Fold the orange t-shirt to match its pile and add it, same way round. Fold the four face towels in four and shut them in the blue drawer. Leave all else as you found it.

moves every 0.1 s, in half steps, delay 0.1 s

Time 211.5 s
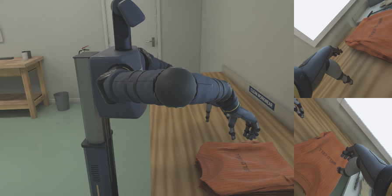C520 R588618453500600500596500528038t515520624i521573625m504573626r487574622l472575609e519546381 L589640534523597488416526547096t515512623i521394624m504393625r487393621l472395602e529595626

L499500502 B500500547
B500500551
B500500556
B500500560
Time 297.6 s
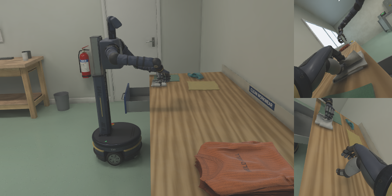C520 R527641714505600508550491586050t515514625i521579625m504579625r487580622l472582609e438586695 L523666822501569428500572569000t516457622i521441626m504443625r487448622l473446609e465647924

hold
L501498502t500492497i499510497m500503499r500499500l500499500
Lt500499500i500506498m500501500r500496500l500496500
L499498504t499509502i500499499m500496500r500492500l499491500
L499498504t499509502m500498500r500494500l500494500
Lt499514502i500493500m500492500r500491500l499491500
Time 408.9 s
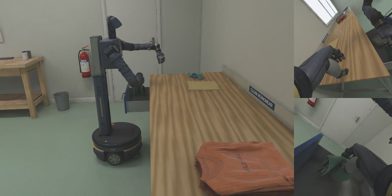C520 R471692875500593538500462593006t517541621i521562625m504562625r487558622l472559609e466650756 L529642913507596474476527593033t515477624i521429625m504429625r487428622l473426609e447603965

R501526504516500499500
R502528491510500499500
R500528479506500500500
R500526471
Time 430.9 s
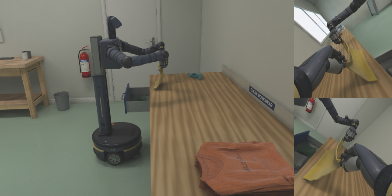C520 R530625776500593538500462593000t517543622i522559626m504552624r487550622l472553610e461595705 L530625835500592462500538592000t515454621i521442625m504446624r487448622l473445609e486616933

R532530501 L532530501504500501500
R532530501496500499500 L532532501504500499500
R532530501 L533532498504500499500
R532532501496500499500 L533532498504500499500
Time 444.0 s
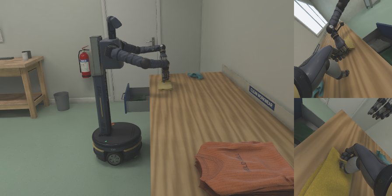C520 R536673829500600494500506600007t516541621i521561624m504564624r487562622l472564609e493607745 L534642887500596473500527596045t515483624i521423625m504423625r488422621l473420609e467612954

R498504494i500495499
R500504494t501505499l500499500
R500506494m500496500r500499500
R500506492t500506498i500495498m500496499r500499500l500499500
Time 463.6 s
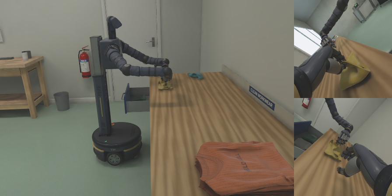C520 R535648740503591541507459591038t515520624i521573625m504574625r487574622l472576609e459610707 L532658795503590456527542587000t516457622i520442625m504443624r488445621l473443609e493629899

R498496480 L491500476521504487500
R500498492498500501500 L491500476521504487500
L489500476522504489500i500506498e519462471
R500500500 L487502477522504489500
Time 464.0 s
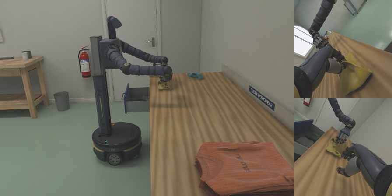C520 R535647735502593538507462592038t515520624i521573625m504574625r487574622l472576609e459609707 L530659790510595471533525591000t516457622i520442625m504443624r488445621l473443609e497622893

R500500500 L487502477522504489500
L487506477519504488500
L487510477519504488500
L485514479521506487500
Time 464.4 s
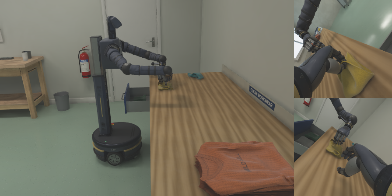C520 R535647735502593537507463592038t515520624i521573625m504574625r487574622l472576609e459608707 L528659785517597486537507593000t516457622i521442625m504443624r488445621l473443609e500615886

L485516479519506488500e507468460
L484518482517506488500e509460462
L487518485516504491500
L490514488513504494500
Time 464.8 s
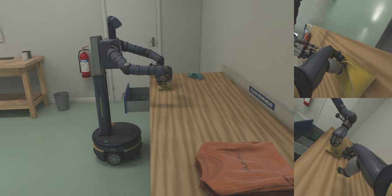C520 R535647735502593537507463592038t515520624i521573625m504574625r487574622l472576609e459608707 L525663781525597499541490591000t516457622i521442624m504443624r488445621l473443609e502609877

L491510492507502496500
L495504497503500497500
hold
hold
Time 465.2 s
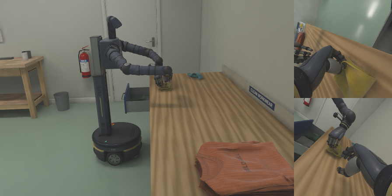C520 R535647735502593537507463592038t515520624i521573625m504574625r487574622l472576609e459609707 L523666780529596506541482589000t516457622i521442624m504443624r488445621l473443609e501607873

L500500500
hold
L499500498t500496499i500504499r500499500l500499500
L499498496t500505501i500499500m500497501r500494500l499495500
L498498494t499511502i500496501m500495501r500492500l500493500
L498498494t499512502i500495501m500495501l500493500
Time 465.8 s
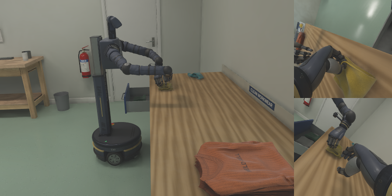C520 R535647735502593537507463592038t515520624i521573625m504574625r487574622l472576609e459609707 L523665779529596506541482589003t515459623i521442625m504441625r488442621l472440609e501607872

L498498494t500512501i500493500m500494500r500494500l500494500
L498498494t500506500i500497500m500497500r500497500
L498500494t500506500i500495500m500495500r500494500l500495500
L496500495r500496500l500496500
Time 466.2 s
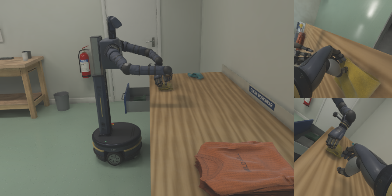C520 R535647735502593537507463592038t515520624i521573625m504574625r487574622l472576609e459609707 L523665778529596506541482589021t515472624i521435625m504435625r488435621l473433609e501607871

L496498495t500505500i500495500m500495500r500495500l500495500
L498498494
L497498489t500503500i500497500m500497500r500497500l500497500
L492498481
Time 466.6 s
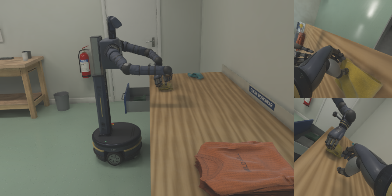C520 R535647735502593537507463592038t515520624i521573625m504574625r487574622l472576609e459609707 L522665776529596506541482589031t515477624i521430625m504430625r488430621l473428609e501607870

L490498474
L490494467t500502500i500497500m500497500r500498500l500498500
L491480471495494506500i500498500l500498500
L495464483489488512500t500504500i500496500m500496500r500496500l500496500
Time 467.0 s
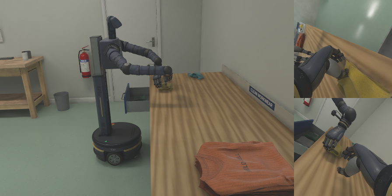C520 R535647735502593537507463592038t515520624i521573625m504574625r487574622l472576609e459609707 L520664770528596505541483590035t515478624i521428625m504428625r488427621l473425609e499607864

L501460498487486512500
L507464510487484512500
L516470526488484514500e513494544
L523474541488484514500e517490556
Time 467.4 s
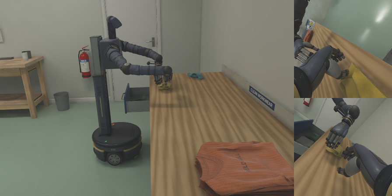C520 R535647735502593537507463592038t515520624i521573625m504574625r487574622l472576609e459609707 L521656770519598499532495595042t514481624i521425625m504425625r488424621l473422609e500606867

L528480550489484514500e513496563
L528488552489484514500t501502500i500498500m500498500r500498500l500498500e506508563
L528496550489484512500e504514555
L526500544491486511500
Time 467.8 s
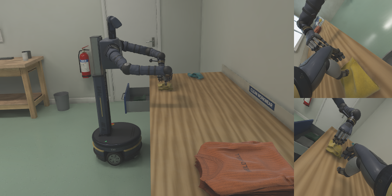C520 R535647735502593537507463592038t515520624i521573625m504574625r487574622l472576609e459609707 L526652780509599492520506598044t515482624i521424625m504424625r488423621l473421609e503606880

L523504543492488509500t500501500
L523510543494488508500
L523514543494488508500
L525516542493488506500
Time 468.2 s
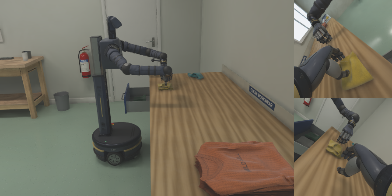C520 R535647735502593537507463592038t515520624i521573625m504574625r487574622l472576609e459609707 L531653790504599487509513599046t515483624i521423625m504423625r488422621l473420609e502609891

L524520539493490506500
L521520533493492506500
L514518525495494506500
L509512516497496503500
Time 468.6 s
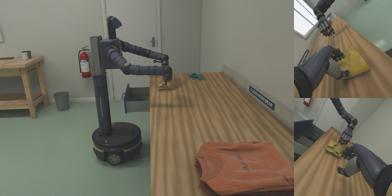C520 R535647735502593537507463592038t515520624i521573625m504574625r487574622l472576609e459609707 L536658797500598482502518598046t515483624i521423625m504423625r488422621l473420609e500614898

L505506509
hold
hold
L500508500
L500520500500504500500
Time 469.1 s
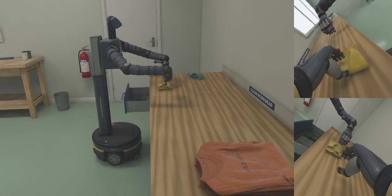C520 R535647735502593537507463592038t515520624i521573625m504574625r487574622l472576609e459609707 L537659799500598481500519598046t515483624i521423625m504423625r488422621l473420609e499615900

L498538501500508500500
L499548502500512500500
L501542504500510500500e496514487
L501528502500506500500
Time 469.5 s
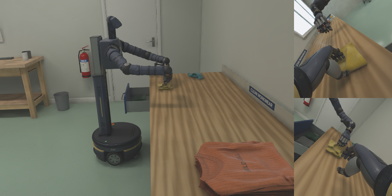C520 R535647735502593537507463592038t515520624i521573625m504574625r487574622l472576609e459609707 L537666799499598481506519598046t515483624i521423625m504423625r488422621l473420609e498619897

L500516500
L500512500
L500508500
L500508500r500503500l500503500
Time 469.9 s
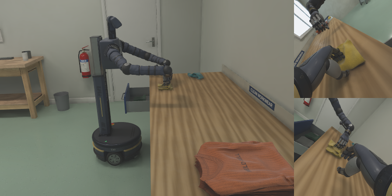C520 R535647735502593537507463592038t515520624i521573625m504574625r487574622l472576609e459609707 L537671799498598481508519598046t515484624i521423625m504423625r488422621l473420609e498621896

L499506498t500492499i500504500m500502500r500506500l500506500
Lt501485498i500507499m500503500
L499504496t501479496i500510498m500505499
L499504496t501483496i500511498m500506499r500504500l500503500
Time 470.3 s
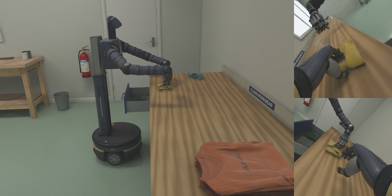C520 R535647735502593537507463592038t515520624i521573625m504574625r487574622l472576609e459609707 L537671799498598481508519598037t515477624i521425625m504425625r488426622l473425609e497621895

L499504498t501488497i500510499m500506499r500505500l500504500
L499504498i500508499m500506499r500505500l500505500
L499504498t500494499i500507499m500505500r500505500l500504500
L499506496t500494499i500507499m500505500r500504500l500504500
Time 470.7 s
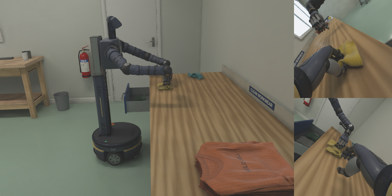C520 R535647735502593537507463592038t515520624i521573625m504574625r487574622l472576609e459609707 L537671798498598481508519598016t516463621i521433624m504430624r488431622l473430609e497621895

Lt500494499i499507499m500505500r500504500
L499506498t500493498i499508498m500505499r500504500l500503500
L501506496t500492498m501505499l500503500
L501508496i500508498r500503500
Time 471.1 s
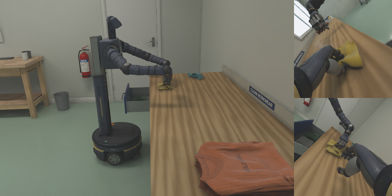C520 R535647735502593537507463592038t515520624i521573625m504574625r487574622l472576609e459609707 L536671797498598481508519598012t517462621i521435624m504434624r488435622l473434609e498621894

L501506496t500492497i500508498l500502500
L499506496t500491497i500509498m500504499r500502500
L499508496r500502500l499502500
L498508494m500504499
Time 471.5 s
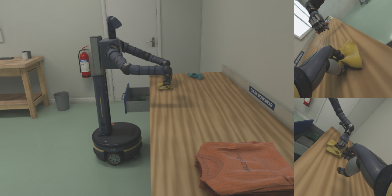C520 R535647735502593537507463592038t515520624i521573625m504574625r487574622l472576609e459609707 L537671796498598481508519598011t517461621i521436624m504435624r488438622l473436609e498621893

R499500498 L498508494r500502500
L498508494t500490497i500509498m500504499
L498508494
L498508494
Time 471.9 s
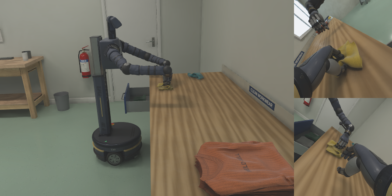C520 R534647735502593537507463592038t515520624i521573625m504574625r487574622l472576609e459609707 L536671795498598481508519598010t516462621i521437625m504436624r488439622l472438609e498621892

L498508494t500489496i499509497m500504499r500501500l500501500
hold
L499508496
R502502501 L499508498
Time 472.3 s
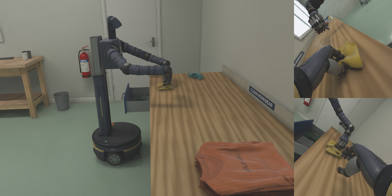C520 R534647735502593537507463592038t515520624i521573625m504574625r487574622l472576609e459609707 L536671795498598481508519598010t516462622i521437625m504437624r488440622l472438609e498621892

Lr500501499
hold
hold
Lr500501500
hold
Ll500501500
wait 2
L499502498
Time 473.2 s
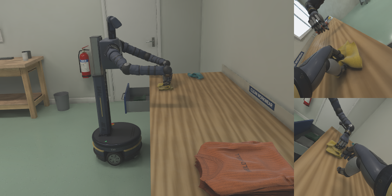C520 R535647735502593537507463592038t515520624i521573625m504574625r487574622l472576609e459609707 L536671794498598481508519598009t516462622i520437625m504437624r488440622l472439609e498621891

L500494494498500501500
L499482490496500501500i500510497m500504499
L498468486494500500500t501488496
L497456482490500501500r500501500
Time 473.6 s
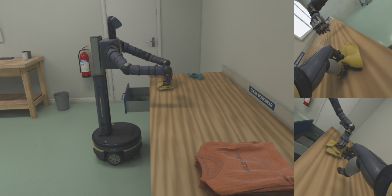C520 R535647735502593537507463592038t515520624i521573625m504574625r487574622l472576609e459609707 L536668793498598479508521597009t516462622i521437625m504437625r488441622l472440609e498620891

L496452480490498501500m501504499
L496452478490496501500m501505499
L496454478490496501500r500501500e505486503
L497454482488496502500i500511497m500505498l500501500e507486502
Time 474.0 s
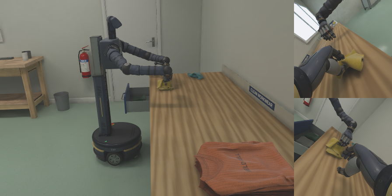C520 R535647735502593537507463592038t515520624i521573625m504574625r487574622l472576609e459609707 L535658788498596472506528596009t516461622i521437625m504437625r488441622l472440609e499619891

L496452487488496502500t501488496r500502500
L495450489490496501500
L493450492492496500500m500505498
L494454493492494500500l500501500
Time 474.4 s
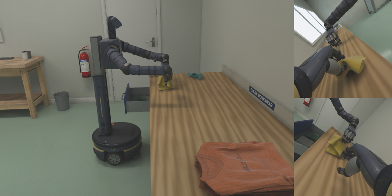C520 R535647735502593537507463592038t515520624i521573625m504574625r487574622l472576609e459609707 L534647785498593464503536593008t516461622i521437626m504438625r487442622l472440609e500616892

L497460497492494500500t501488496i499512496
L498470499494496500500
L498480499
L498490501t501488495m500506498
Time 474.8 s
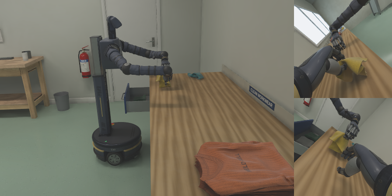C520 R535647735502593537507463592038t515520624i521573625m504574625r487574622l472576609e459609707 L534639784500592460500540592008t516460622i521437626m504438625r487442622l472441609e500614895

hold
hold
R500498500
hold
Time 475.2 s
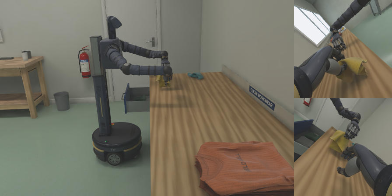C520 R535647735502593537507463592038t515520624i521573625m504574625r487574622l472576609e459609707 L534638784500592460500540592008t516461622i521437626m503438625r487442622l472441609e501614895

hold
hold
hold
hold
